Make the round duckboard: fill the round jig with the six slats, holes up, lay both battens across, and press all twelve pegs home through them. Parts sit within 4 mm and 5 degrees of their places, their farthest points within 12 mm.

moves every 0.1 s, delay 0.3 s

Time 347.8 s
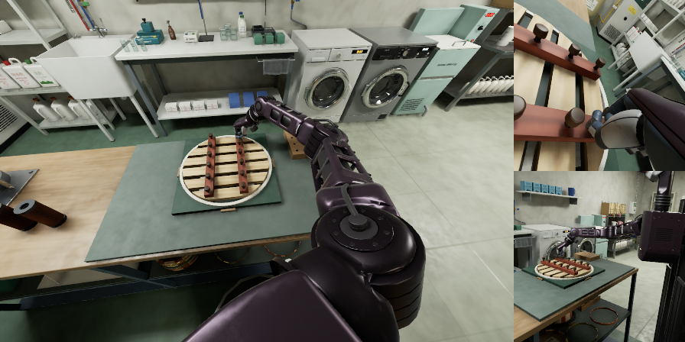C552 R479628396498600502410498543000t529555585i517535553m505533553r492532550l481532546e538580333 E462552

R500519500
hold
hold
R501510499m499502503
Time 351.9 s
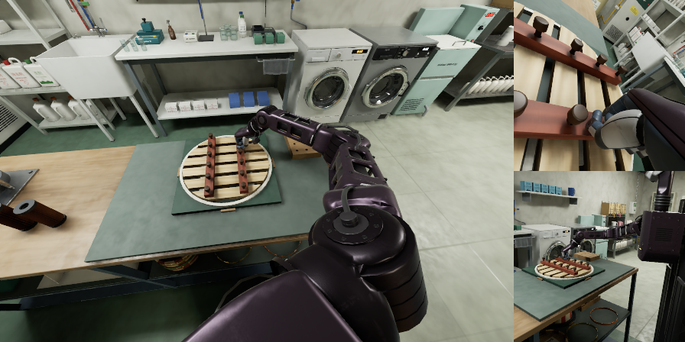C552 R481630382499600501410498543000t529554585i517535553m505533553r492532550l481532546e551581329 E462552

hold
R501503499m499501502
R501494499m499501503
R500483499e503488503
R499475495m500500501
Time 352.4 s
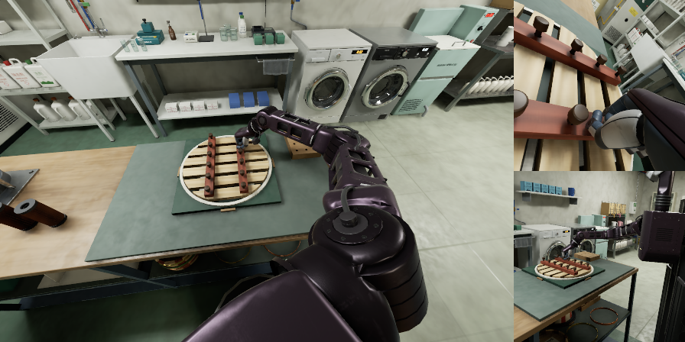C552 R481630382498600502410498543000t529554585i517535553m505534553r492532550l481532546e551581329 E462552

R501480482m501500499
R503491469
R504498466m500500498
R503502471
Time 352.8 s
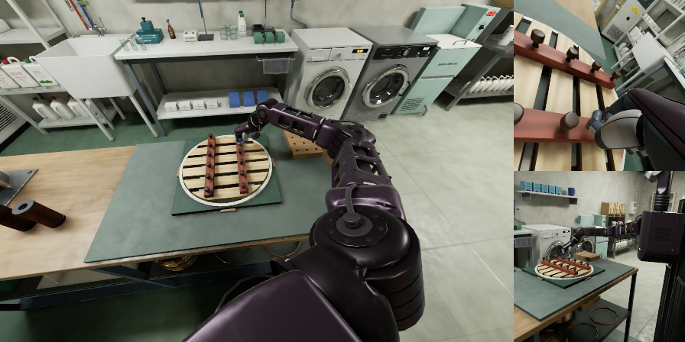C552 R481624380500600500410500543000t529554585i517535553m504534556r492532550l481532546e553577328 E462552

R501506482
R500509492
R500510498
R500509500
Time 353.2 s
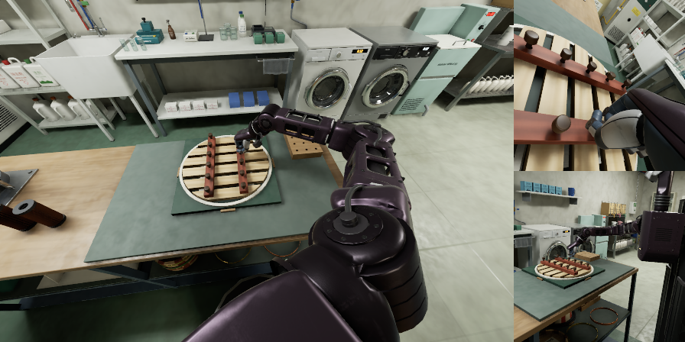C552 R482623368500600501410500543000t529554585i517535553m504534554r492532550l481532546e560574326 E462552

R499509500
R499509500
R500510499
R501513499m501500501
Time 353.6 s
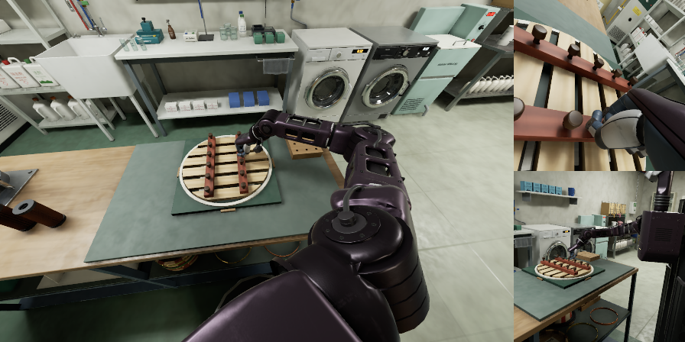C552 R483627368500600500410500543000t529554585i517535553m504534553r492532550l481532546e561575325 E462552

R500517499m501500502
R500519499
R500519499
R500519499
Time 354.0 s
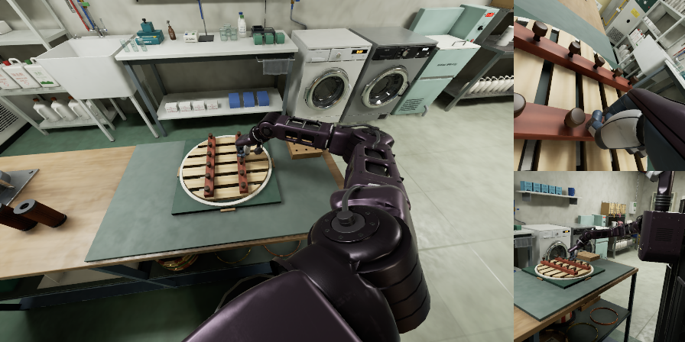C552 R482628369498600502410498543000t529554585i517535553m505533551r492532550l481532546e561576326 E462552

hold
Rm499502504
hold
R500516499m499503504
R498512499m500503505
R497509499m500503505
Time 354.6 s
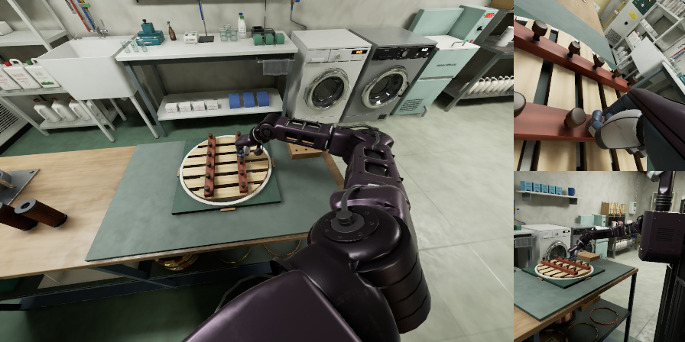C552 R482629370497600503410496543000t529554585i517535553m505532551r492532550l481532546e560577326 E462552

R497509499m500503505
Rm500503505
hold
hold
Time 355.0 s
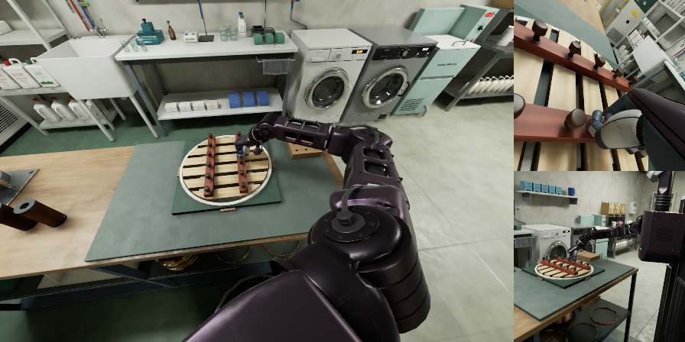C552 R482629369499600502410498543000t529554585i517535553m505534554r492532550l481532546e560577326 E462552

hold
R499510499
R500514499m499501502
R500514499m499501501
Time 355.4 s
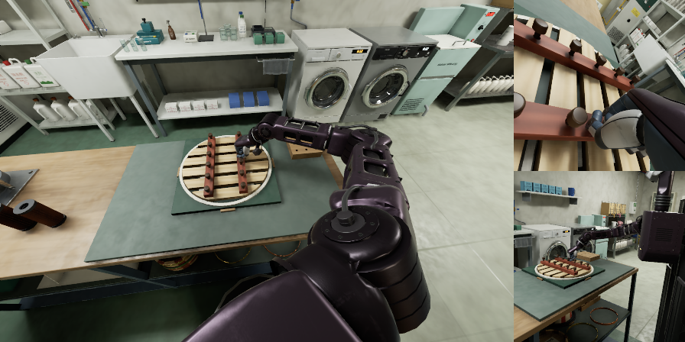C552 R482629368499600501410498543000t529554585i517535553m505535556r492532550l481532546e560577326 E462552

Rm500501502
Rm500501502
hold
Rm500500502
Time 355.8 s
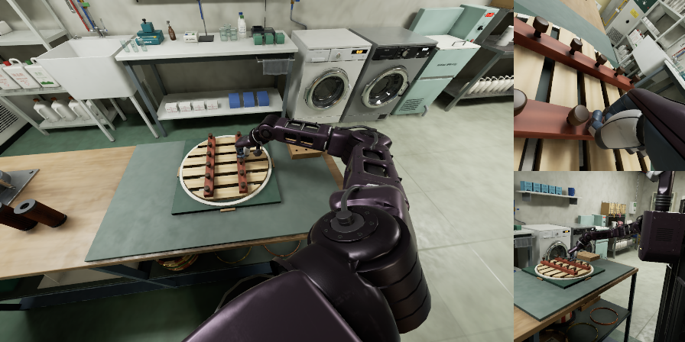C552 R482630369498600502410497543000t529554585i517535553m504535555r492532550l481532546e560577326 E462552

R499508499m500500501
R499500499
R499490498
R499478498
R501476490m500499498
R503485476
